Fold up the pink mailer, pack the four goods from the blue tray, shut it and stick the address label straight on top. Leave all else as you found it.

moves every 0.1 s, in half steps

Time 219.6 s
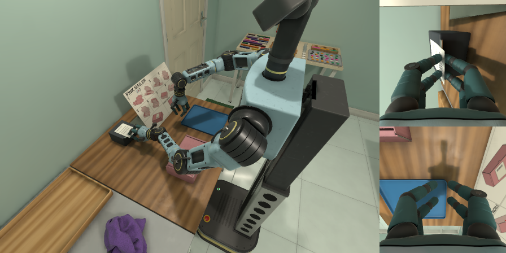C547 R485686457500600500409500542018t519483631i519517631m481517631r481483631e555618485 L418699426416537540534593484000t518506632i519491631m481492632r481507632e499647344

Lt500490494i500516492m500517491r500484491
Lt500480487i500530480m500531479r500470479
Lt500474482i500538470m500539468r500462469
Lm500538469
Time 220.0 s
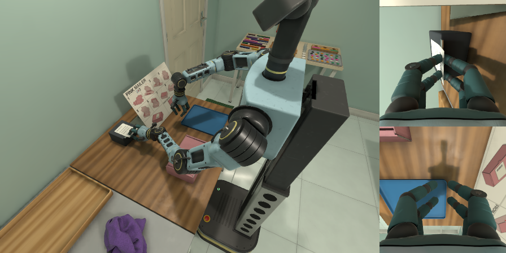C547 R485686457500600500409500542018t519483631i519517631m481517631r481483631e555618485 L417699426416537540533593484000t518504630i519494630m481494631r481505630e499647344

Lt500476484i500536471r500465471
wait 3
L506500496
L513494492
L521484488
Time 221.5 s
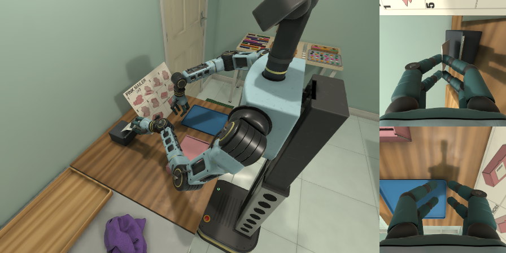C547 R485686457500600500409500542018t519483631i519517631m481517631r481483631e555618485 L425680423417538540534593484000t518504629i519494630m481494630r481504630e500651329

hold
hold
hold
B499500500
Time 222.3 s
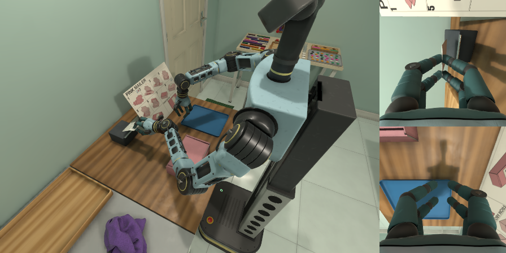C547 R492687454501600500409501542018t519483631i519517631m481517631r481483631e564618482 L432679419417538540534593484000t518504629i519494630m481494630r481504630e508651325

B444500500
B445501500
B453501500
B466500500
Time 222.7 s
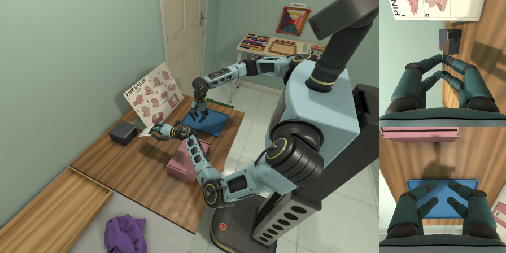C547 R514686443500600500409500542018t519483631i519517631m481517631r481483631e583618472 L454677408416537540533593484000t518504629i519494630m481494630r481504630e528651315

Lt500478485m500537469r500466473 B483500500
hold
hold
hold
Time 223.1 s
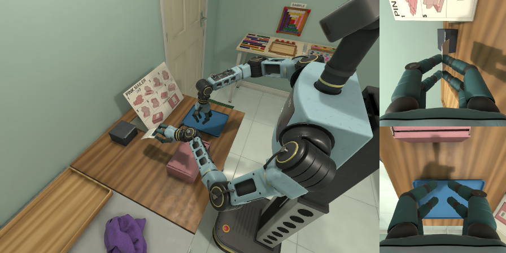C547 R517687442500600500409500542018t519483631i519517631m481517631r481483631e587618470 L457678407416538540534593484000t518504629i519494630m481494630r481504630e531651314

hold
hold
hold
hold
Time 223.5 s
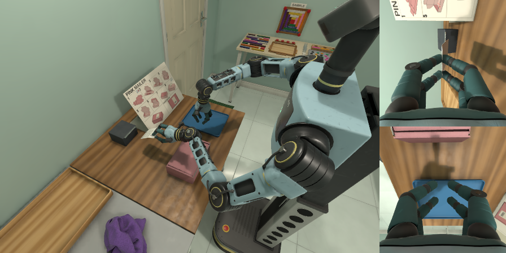C547 R517686442500600500409500542018t519483631i519517631m481517631r481483631e587618470 L458678407416537540534593484000t518504629i519494630m481494630r481504630e531651313

hold
hold
hold
hold
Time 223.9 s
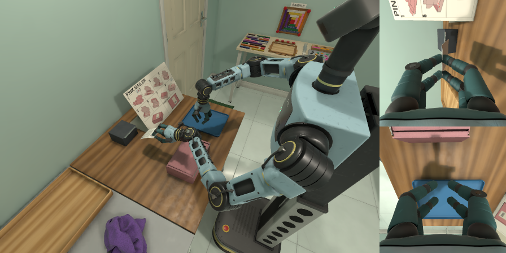C547 R517687442500600500409500542018t519483631i519517631m481517631r481483631e587618470 L457678407416537540534593484000t518504629i519494630m481494630r481504630e531651314

L544498483
L584500469
L617500459
L627498454500498500500e555524442
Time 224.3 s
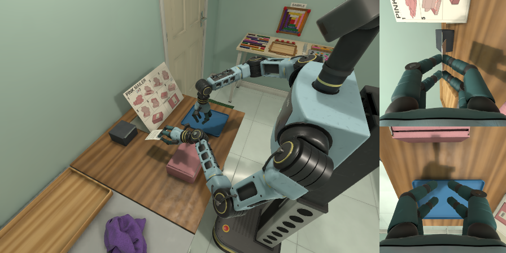C547 R517687442500600500409500542018t519483631i519517631m481517631r481483631e587618470 L467678403417538540534593484000t518504629i519494630m481494630r481504630e536654308

L630498452e554520444
L630500452498498499500t500478486i500536470m500538468
L629502454
L629502454
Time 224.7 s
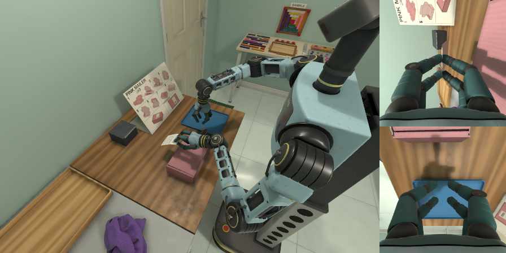C547 R517687442500600500409500542018t519483631i519517631m481517631r481483631e587618470 L489678396417538540535592483000t518504629i519494630m481494630r481504630e546657298

L619510457501498498500
L603518463499498497500e549504466
L572536473497498495500e532502481
L541550484496498492500e518500491
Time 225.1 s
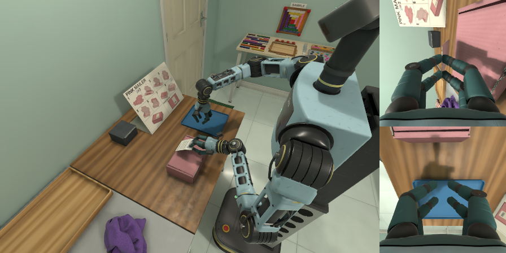C547 R517686442500600500409500542018t519483631i519517631m481517631r481483631e587618470 L506681390417540539536592483000t518504629i519494630m481494630r481504630e554658292

L522556490497498491500e511502499
R496500492 L515554492495500490500
R483502456 L515548492493500489500
R463504416 L513540492494500487500
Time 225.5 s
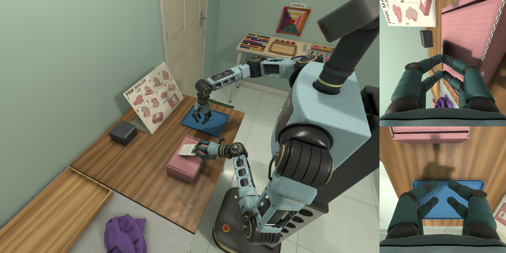C547 R516687440500600500409500542018t519483631i519517631m481517631r481483631e586619469 L509690389419545538541589481000t518504629i519494630m481494630r481504630e556658292

R447508386 L511536493494500485500
R441510373 L506530494496500486500
R440510369 L506520496497500491500
R441508367e420508406
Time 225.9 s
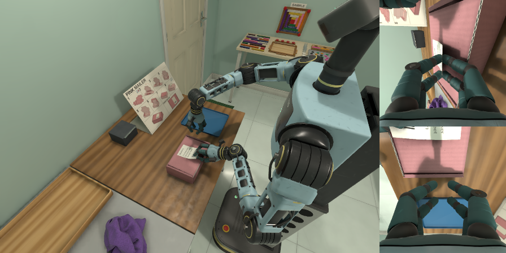C547 R507688421501600500409501542018t519483631i519517631m481517631r481483631e573622457 L510695388423552536547585478000t518504629i519494630m481494630r481504630e557658292

R441508367
R443512374
R452528396
R466544424
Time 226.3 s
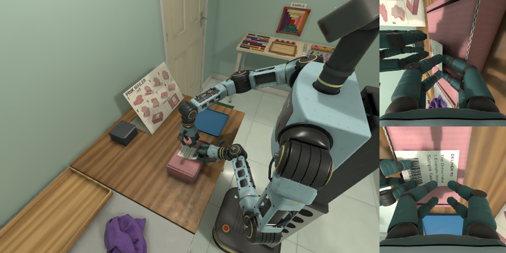C547 R497691401501600500409501542018t519483631i519517631m481517631r481483631e561623440 L511696388423553536548585478000t518504629i519494630m481494630r481504630e557658292

R483544456
R494538481
R499528496 Lt500479487m500538467
R502524501
